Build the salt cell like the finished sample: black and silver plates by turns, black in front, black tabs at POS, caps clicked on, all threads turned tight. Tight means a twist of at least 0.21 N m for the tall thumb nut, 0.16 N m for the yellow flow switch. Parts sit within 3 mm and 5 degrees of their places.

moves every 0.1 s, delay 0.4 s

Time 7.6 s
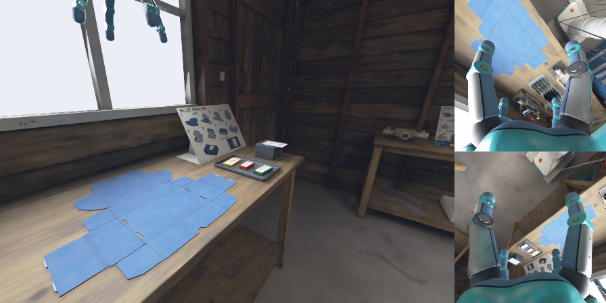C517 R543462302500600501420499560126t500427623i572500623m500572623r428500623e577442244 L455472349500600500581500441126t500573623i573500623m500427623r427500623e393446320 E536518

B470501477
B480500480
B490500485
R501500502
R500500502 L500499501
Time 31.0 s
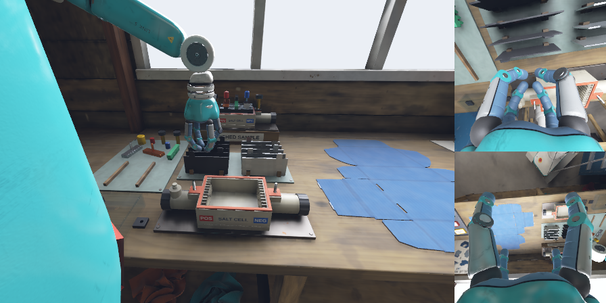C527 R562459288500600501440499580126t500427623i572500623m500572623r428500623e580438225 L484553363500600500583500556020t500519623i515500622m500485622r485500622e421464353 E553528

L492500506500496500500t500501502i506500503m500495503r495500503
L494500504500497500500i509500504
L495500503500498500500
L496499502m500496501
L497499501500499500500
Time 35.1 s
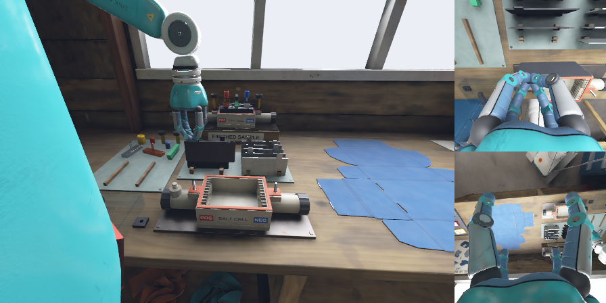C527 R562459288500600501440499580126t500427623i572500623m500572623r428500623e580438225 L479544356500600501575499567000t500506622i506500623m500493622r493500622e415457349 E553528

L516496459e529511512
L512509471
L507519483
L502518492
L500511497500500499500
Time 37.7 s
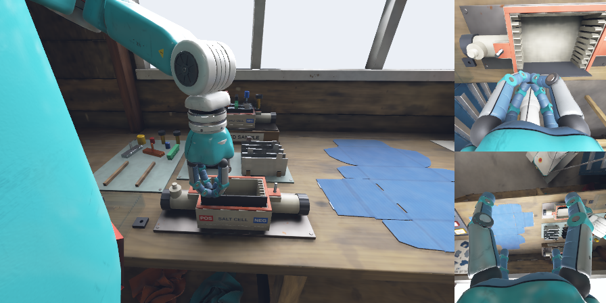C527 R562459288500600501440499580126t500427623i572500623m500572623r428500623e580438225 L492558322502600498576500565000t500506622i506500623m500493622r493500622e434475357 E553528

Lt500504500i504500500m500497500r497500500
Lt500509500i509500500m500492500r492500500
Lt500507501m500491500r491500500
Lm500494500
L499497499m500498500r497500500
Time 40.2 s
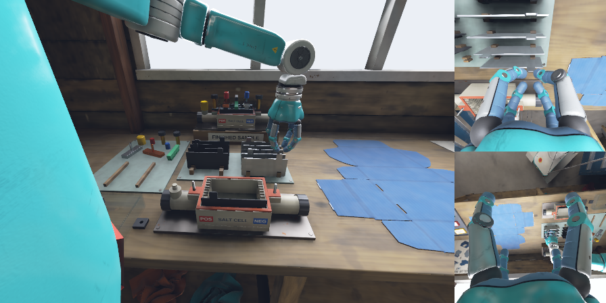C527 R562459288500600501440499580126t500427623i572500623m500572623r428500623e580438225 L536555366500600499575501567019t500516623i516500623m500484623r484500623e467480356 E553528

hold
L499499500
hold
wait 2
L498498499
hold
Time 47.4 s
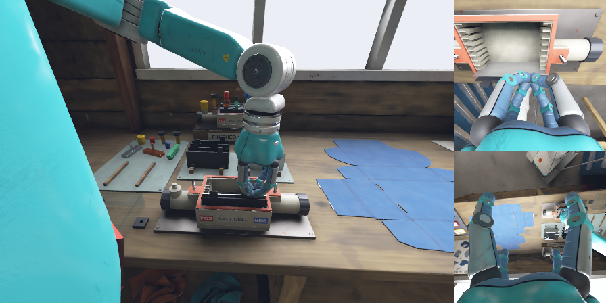C527 R562459288500600501440499580126t500427623i572500623m500572623r428500623e580438225 L513558324498600497575504566001t500507622i507500623m500493623r493500623e454480358 E553528

L499499500t500507501m500491500r490500500
Li506500501m500494500r493500500
L499497499m500498500r498500500
L499491499
L499484501500502500500
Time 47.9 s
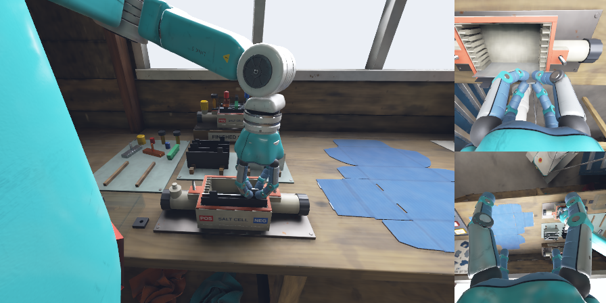C527 R562459288500600501440499580126t500427623i572500623m500572623r428500623e580438225 L513558324498600497575504566019t500516623i515500622m500484623r484500623e454480358 E553528

L497482506500512500500
L495485513499524499500
L491492521499538499500
L489498528499549498500t500499500i499500500m500502500r502500500e483486500
L488501531499554498500t500497499i495500498m500505498r505500498
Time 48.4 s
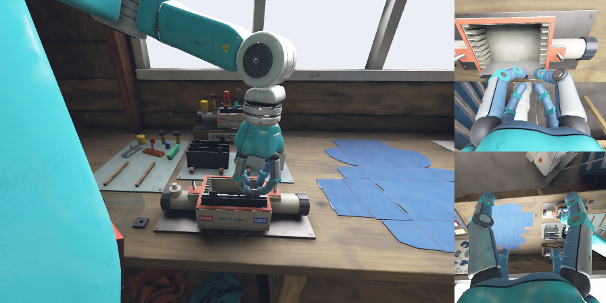C527 R562459288500600501440499580126t500427623i572500623m500572623r428500623e580438225 L512554324498600497577504564022t500517623i517500623m500482623r482500623e453479358 E553528

L488501531499556498500t500499500i499500500m500501500r501500500
L488501530500555498500t500496499i494500498m500506498r505500498
L488501530500554498500t500501501i501500501m500499501r499500501
L488501530500554499500
L488501530500554499500
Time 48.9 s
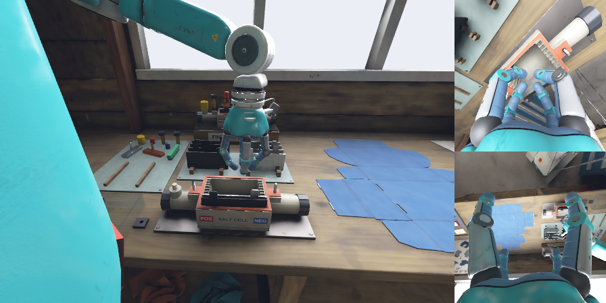C527 R562459288500600501440499580126t500427623i572500623m500572623r428500623e580438225 L508552338498600497599502487018t500516622i515500622m500485622r485500622e445472358 E553528

L488501530499554499500r499500501
L489501529499554499500e491494498
L489501530500554498500e495496499
L489501530500553498500e495499499
L489501528501550499500e496499499
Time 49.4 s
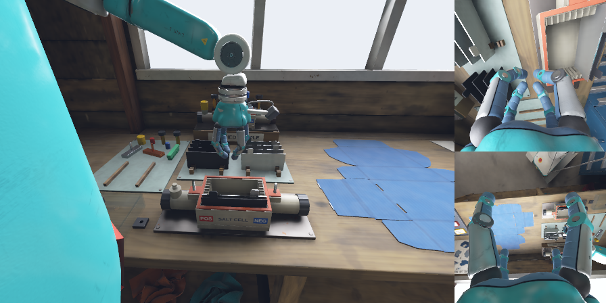C527 R562459288500600501440499580126t500427623i572500623m500572623r428500623e580438225 L501553355499600499541499409018t500516623i515500623m500484623r484500623e437469357 E553528

L490501524501546499500
L493499518500535500500
L495499512500523500500
L497499505501512500500
L498499502
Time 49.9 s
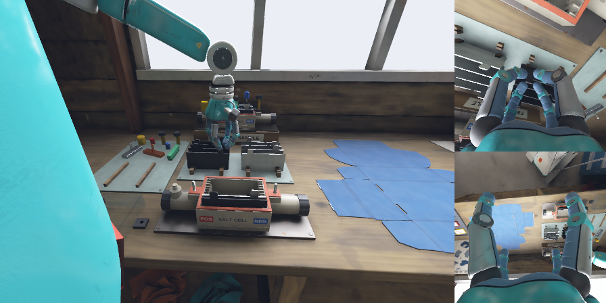C527 R562459288500600501440499580126t500427623i572500623m500572623r428500623e581438225 L496555371500600500449500414019t500516623i516500623m500484623r484500623e433467357 E553528

L499499500500501500500
hold
hold
hold
L500499499
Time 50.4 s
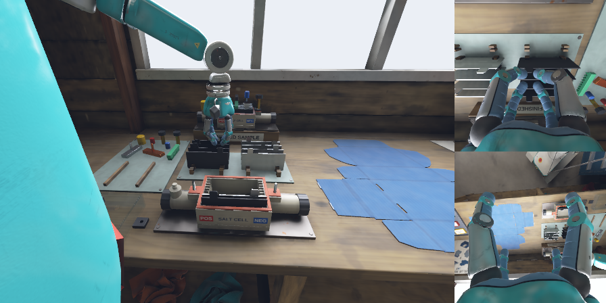C527 R562459288500600501440499580126t500427623i572500623m500572623r428500623e580438225 L494555376500600500426500433019t500516623i516500623m500484623r484500623e432468356 E553528

L501503498
L501507498
L501510498
L500511499
L500510499
L500507499
hold
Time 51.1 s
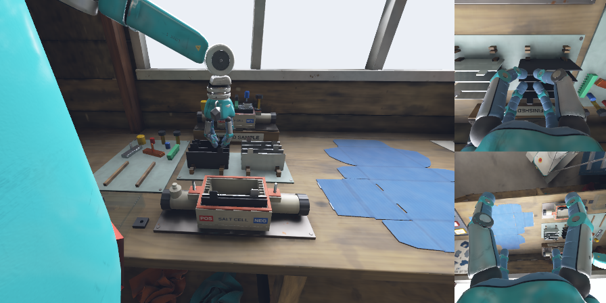C527 R562459288500600501440499580126t500427623i572500623m500572623r428500623e580438225 L494557375500600500426500433019t500516623i516500623m500484623r484500623e434469357 E553528

L499499500
Lt500496500i496500500m500503500r504500500
Lt500495500i495500500m500504500r505500500
Lt500495500i495500500m500505500r505500500
Lt500495500i495500500m500505500r506500500
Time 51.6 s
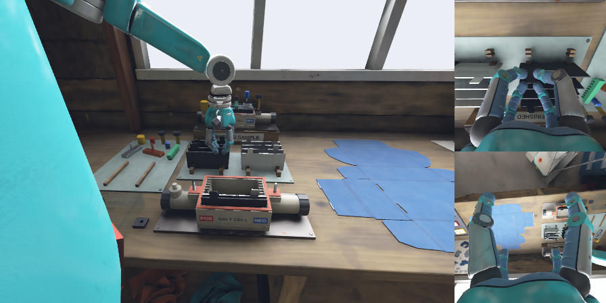C527 R562459288500600501440499580126t500427623i572500623m500572623r428500623e580438225 L495562375500600500425500433019t500516623i516500623m500484623r484500623e435471357 E553528

Lt500495500i495500500m500505500r506500500
Lt500495500i495500500m500505500r506500500
Lt500500499i498500500r501500499
Lt500490493i485500490m500515491r516500490
Lt500480486i472500478m500527479r529500477
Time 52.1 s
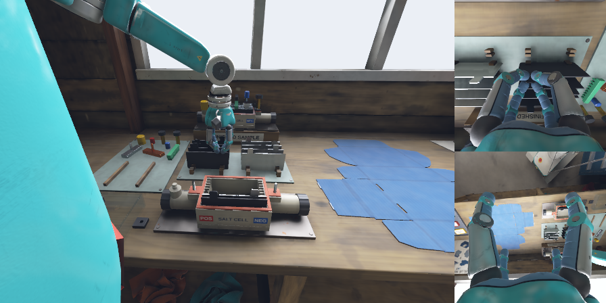C527 R562459288500600501440499580126t500427623i572500623m500572623r428500623e580438225 L495562375500600500425500433009t500511623i511500623m500489623r489500624e435471357 E553528

Lt500474480i465500467m500534468r536500467
Li467500469m500532470r534500469
Li467500469
Lt500477482
hold
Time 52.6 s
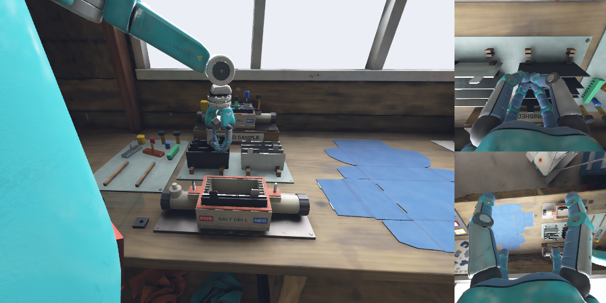C527 R562459288500600501440499580126t500427623i572500623m500572623r428500623e580438225 L495562375500600500425500433000t500507622i507500622m500493622r493500623e435471357 E553528

hold
L499491499
L499480499
L500466497500496500500
L500457493500490500500
L499457486500475500500
L498463478500460500500
L498476473500450500500
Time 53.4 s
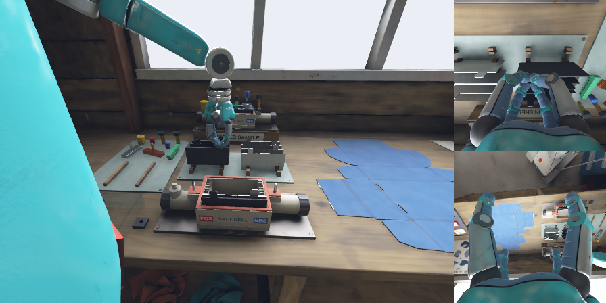C527 R562459288500600501440499580126t500427623i572500623m500572623r428500623e580438225 L494556375500600500426500433000t500506622i507500622m500493622r493500622e433469357 E553528

L498487470499445500500e493489496
L499493470499443500500
L499495470499443500500
L498495469499442500500
L498495469499442500500
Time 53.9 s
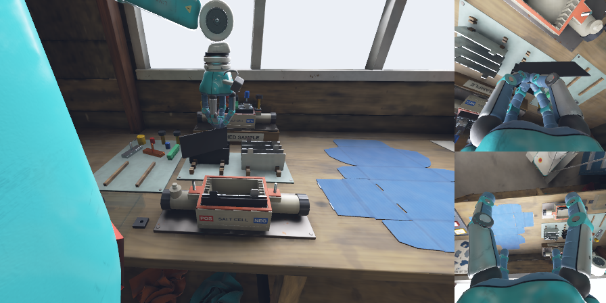C527 R562459288500600501440499580126t500427623i572500623m500572623r428500623e580438225 L494539365500600500482500402000t500506622i507500622m500493622r493500622e427460354 E553528

L499495470499443500500
L499496470499444500500
L498496470499444500500
L498496471499445501500e503498502
L499499471499446501500e507499503
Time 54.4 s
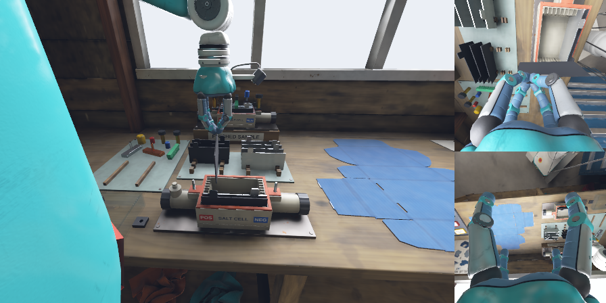C527 R562459288500600501440499580126t500427623i572500623m500572623r428500623e580438225 L494536348501600499578499437000t500506622i507500622m500493622r493500622e425457353 E553528

L499503472499447500500
L499512478499457500500
L499521485499471500500
L499521491499484500500
L499514497500494500500
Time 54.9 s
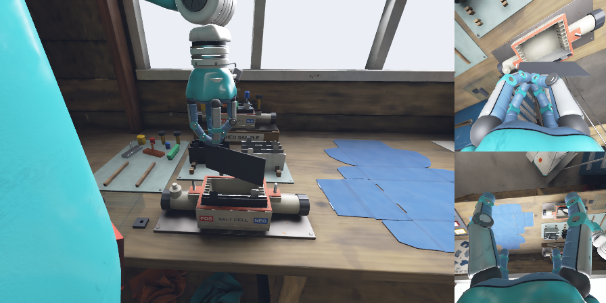C527 R562459288500600501440499580126t500427623i572500623m500572623r428500623e580438225 L493536331502600499590499543000t500506622i507500622m500493622r493500622e427458354 E553528

L499507499
hold
hold
hold
hold
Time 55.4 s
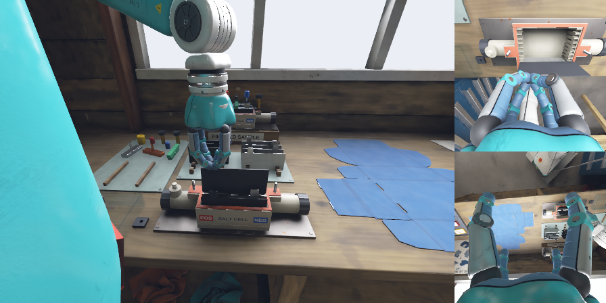C527 R562459288500600501440499580126t500427623i572500623m500572623r428500623e580438225 L493545327502600498574500567000t500506622i507500622m500493622r493500622e431463356 E553528

L499500500500501500500
L498501500
L498503500499501500500
L499504499
L500505499i467501468m500532469r533501470
L500505500
L500508500
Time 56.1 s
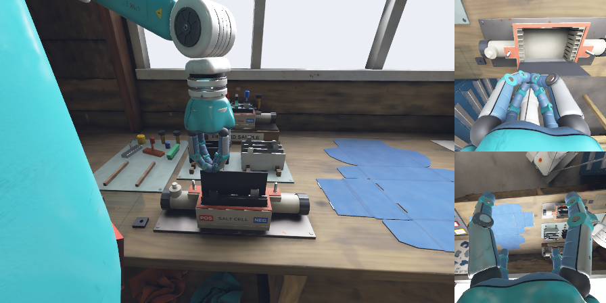C527 R562459288500600501440499580126t500427623i572500623m500572623r428500623e580438225 L493546327502600498575500566000t500506622i507500622m500493622r493500622e431464356 E553528

L499513499
L500516499
L500517499
L500513500
L500508500t500482488i473501478m500526478r527501479
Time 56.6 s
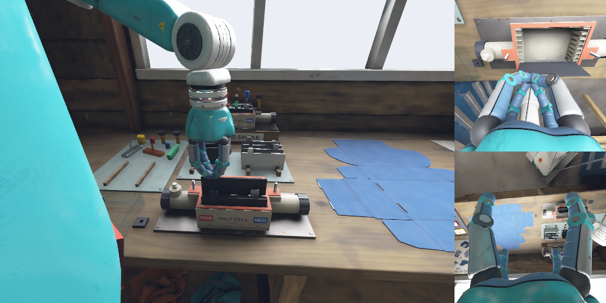C527 R562459288500600501440499580126t500427623i572500623m500572623r428500623e580438225 L493550327502600497576500565000t500506622i507500622m500493622r493500622e432466356 E553528

L500503501t500494496i490500494m500510494r510500494
L500500502t500501500i501500500m500499500r499500500
Lt500502500i502500500m500498500r498500500
Lt500503500i503500500m500497500r497500500
Lt500504499i504500499m500497499r497500499
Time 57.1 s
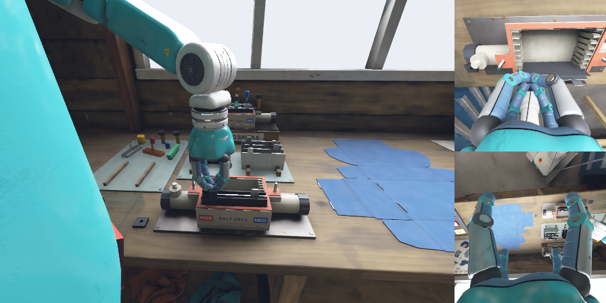C527 R562459288500600501440499580126t500427623i572500623m500572623r428500623e580438225 L493558327502600497576500566000t500506622i507500622m500493622r493500623e434471357 E553528

Lt500509500i509500500m500492500r491500500
Lt500507501i507500501m500491500r491500500
Lr492500500
Lm500498500r498500500
Li501500500
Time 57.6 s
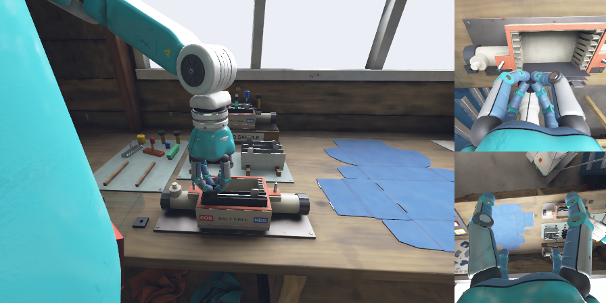C527 R562459288500600501440499580126t500427623i572500623m500572623r428500623e580438225 L493558327502600497576500566010t500511622i511500622m500488622r489500623e434472357 E553528

L499493499i501500500
L499485499m500501501
L502482504501509499500
L505484510501521499500e501487499
L509491518500535500500e505491500
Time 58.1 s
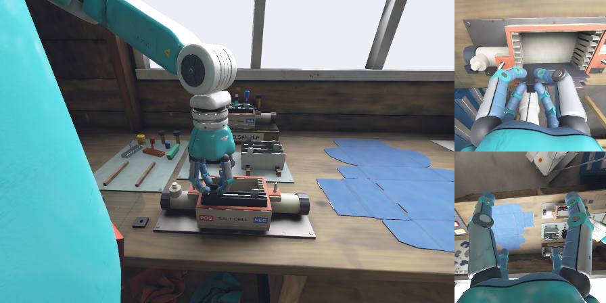C527 R562459288500600501440499580126t500427623i572500623m500572623r428500623e580438225 L493557327502600497576500566022t500518623i517500623m500482622r482500623e433471357 E553528

L512498525501548500500t500499500i499500500m500502500r502500501e508496501
L513501527501554500500t500497499i496500498m500505498r503500499e508499502
L514501528501555499500t500499500i499500500m500501500r501500500e509499502
L514501528501556499500r501500500
L514501528501557499500
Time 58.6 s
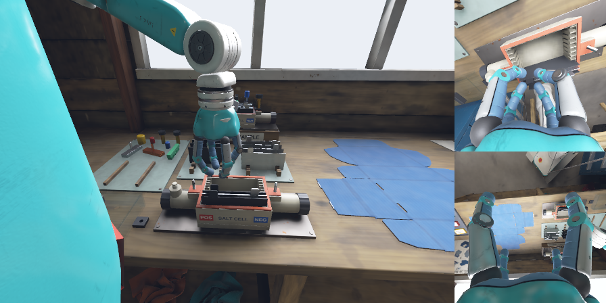C527 R562459288500600501440499580126t500427623i572500623m500572623r428500623e580438225 L497551335502600498598499521021t500517623i517500623m500483624r482500623e434466357 E553528

L513501528501556499500
L513501529501556499500
L514501528501556500500
L514501528501556500500e516504502
L514501528501556500500e515503500
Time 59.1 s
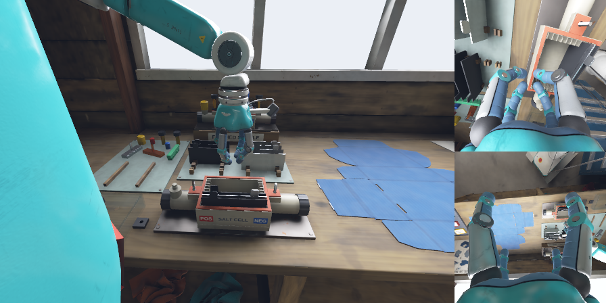C527 R562459288500600501440499580126t500427623i572500623m500572623r428500623e581438225 L504553349501600499575498434019t500516623i516500623m500484623r484500623e438467357 E553528

L514501528501556500500e516505502
L512501525501551500500e516505501
L510500522500545500500e513505500
L508499516500533500500
L504500509501521500500
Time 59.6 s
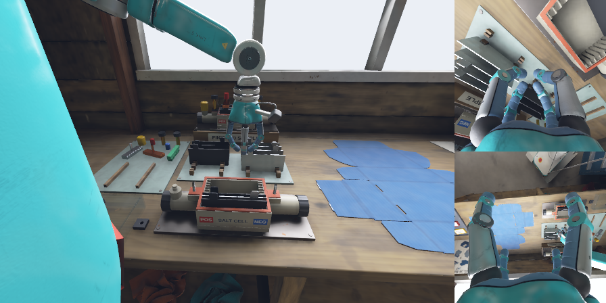C527 R562460288500600501440499580126t500427623i572500623m500572623r428500623e581438225 L513555366500600500471500404019t500516623i516500623m500484623r484500623e447470358 E553528

L502499504501511500500
hold
hold
hold
L501503500500501499500
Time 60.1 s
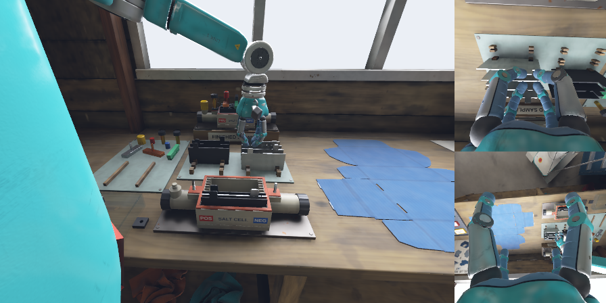C527 R562459288500600501440499580126t500427623i572500623m500572623r428500623e580438225 L516555374500600500426500432019t500516623i516500623m500484623r484500623e452471358 E553528

L502507500500502499500
L501510500500502500500
L500511500
L500509500
L500506499
hold
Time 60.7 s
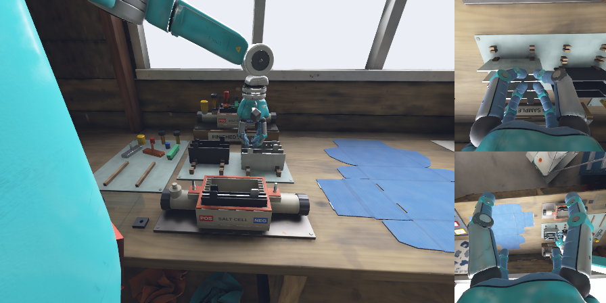C527 R562459288500600501440499580126t500427623i572500623m500572623r428500623e580438225 L517557374500600500425501434019t500516623i516500623m500484623r484500623e453473358 E553528

L499500500
L499499500t500496500i496500500m500505500r504500500
Lt500495500i495500500r505500500
Lt500495500i495500500m500506500r505500500
Lt500495500i494500500m500506500r505500500
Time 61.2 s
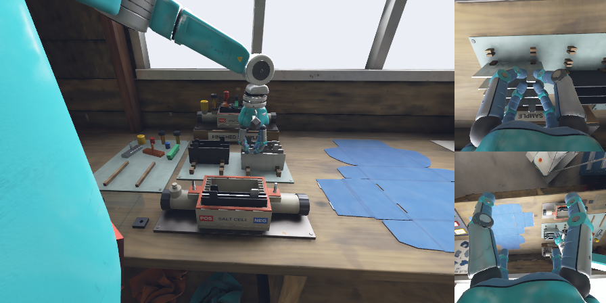C527 R562459288500600501440499580126t500427623i572500623m500572623r428500623e580438225 L517561374500600500424500435019t500516623i516500623m500484623r484500623e454475358 E553528

Lt500495500i494500500m500506500r505500500
Lt500495500i494500500m500507500r506500500
Lt500500499m500501499r504500500
Lt500489493i484500490m500517489r515500490
L499499499500501500500t500480485i472500477m500530475r528500477
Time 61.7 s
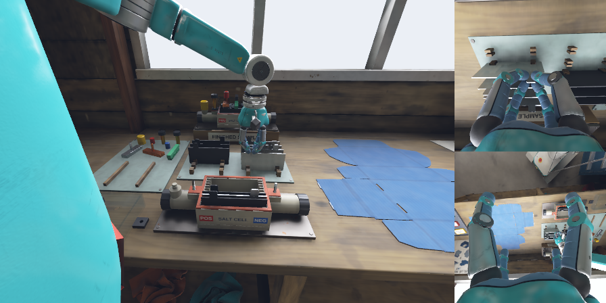C527 R562459288500600501440499580126t500427623i572500623m500572623r428500623e580438225 L517562374500600500424500435008t500511623i511500624m500490624r489500623e454475358 E553528

Lt500474479i465500465m500537465r534500466
Lt500476481i466500468m500535467r533500469
Li467500469
Lt500477482m500534468
hold
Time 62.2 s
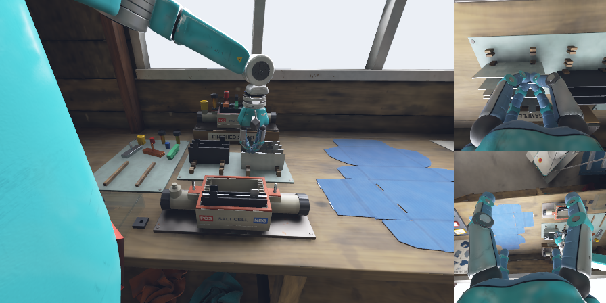C527 R562459288500600501440499580126t500427623i572500623m500572623r428500623e580438225 L517562374500600500423500436000t500507622i506500623m500493623r494500622e454475358 E553528

hold
L500491500
L500481499500499500500
L500468497500497500500
L499459495500492500500
L498459488500477500500
L497465480500462500500
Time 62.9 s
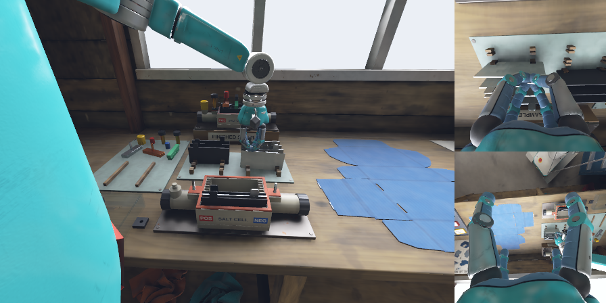C527 R562459288500600501440499580126t500427623i572500623m500572623r428500623e580438225 L517560374500600500424500435000t500506622i506500623m500494623r494500622e454475358 E553528

L497478475500452500500
L497489473500448500500e495490499
L496497472500446500500e497492499
L497499472500445500500
L497500472500445500500
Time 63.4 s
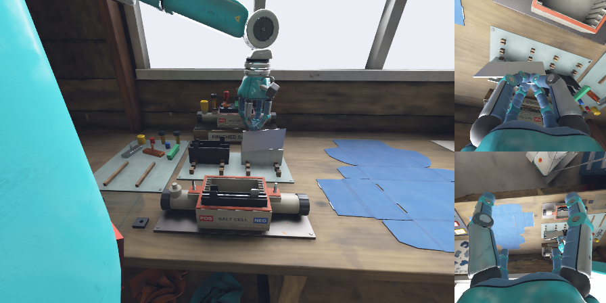C527 R562459288500600501440499580126t500427623i572500623m500572623r428500623e580438225 L517541368500600500457500410000t500506622i506500623m500494623r494500622e449465358 E553528

L497499473500445500500
L497500473500445500500
L497500472500445500500
L497500472500445500500
L497500472501445500500e506498500
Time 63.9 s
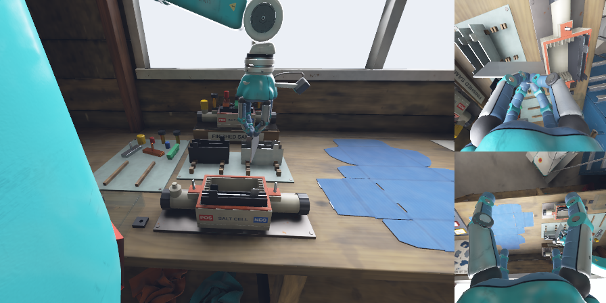C527 R562459288500600501440499580126t500427623i572500623m500572623r428500623e580438225 L515540353500600500554500416000t500506622i506500623m500494623r494500622e447462358 E553528

L497500472501445500500t500478483i467500468
L497499473500447500500
L496502476500452501500
L497504480500459501500
L499506488500475500500
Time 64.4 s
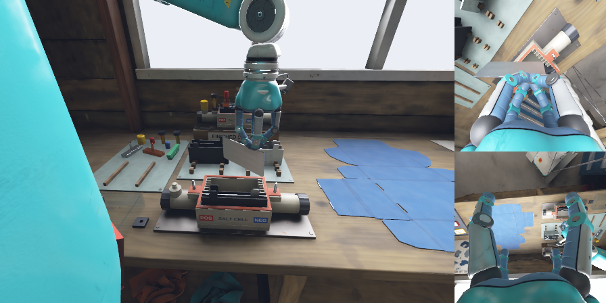C527 R562459288500600501440499580126t500427623i572500623m500572623r428500623e580438225 L514541338500600500600500502000t500506622i506500623m500494623r494500622e449462358 E553528

L499507494500490500500
L499505498500497500500
hold
hold
hold
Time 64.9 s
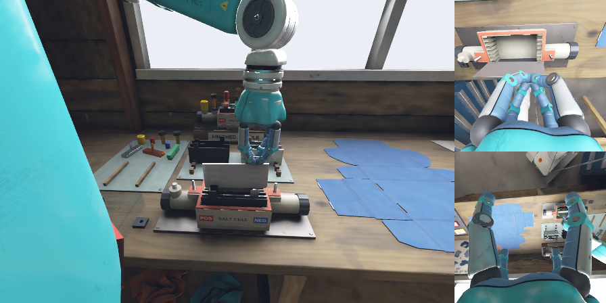C527 R562459288500600501440499580126t500427623i572500623m500572623r428500623e580438225 L513544328499600499575501566000t500506622i506500622m500494623r494500622e452465358 E553528

hold
L500500500499501501500
L501501499498501502500
L501501499498501502500
L500501499498501502500
L499503499
L499505499
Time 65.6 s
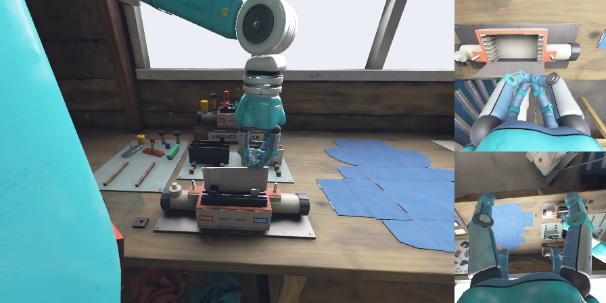C527 R562459288500600501440499580126t500427623i572500623m500572623r428500623e580438225 L513545328499600499575502566000t500506622i506500622m500494623r494500622e452466358 E553528

L499505500
L499506500
L499509499
L500512499
L500515500
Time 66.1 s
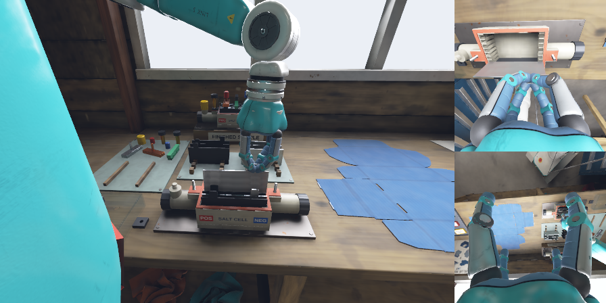C527 R562459288500600501440499580126t500427623i572500623m500572623r428500623e580438225 L513547328496600496576505565000t500506622i506500622m500494623r494500622e454467358 E553528

L499517500e504507500
L499513499
L500508500t500483489i472500477m500528478r527500478
L500504501t500494497i489500494m500511494r510500494
L500500502t500501500i501500500m500499500r499500500
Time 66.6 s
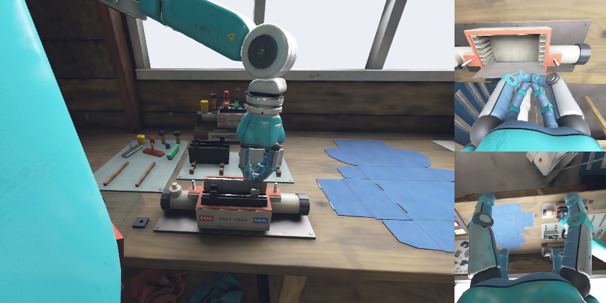C527 R562459288500600501440499580126t500427623i572500623m500572623r428500623e580438225 L513555328496600496576506565000t500506622i506500622m500494623r494500622e456472358 E553528

Lt500502500i502500500m500498500r498500500
Lt500503499i503500499m500498499r498500499
Lt500504499i503500499m500497499r497500499
Lt500509501i509500500m500491500r491500500
Lt500507501m500490499r490500500
